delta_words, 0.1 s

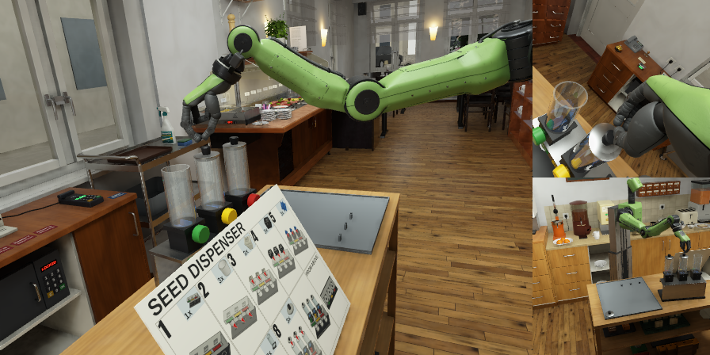R -153 161 839, -1 100 -1, -99 -1 13, 2, tips 17 45 118, 22 62 123, 6 63 122, -10 40 63. Base. Camera 519, -2 30 95, 100 8 0

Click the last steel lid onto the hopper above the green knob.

R up 14 away 9 cw 1 open 30t498478506i501509502m500508503r500500504 B500500500
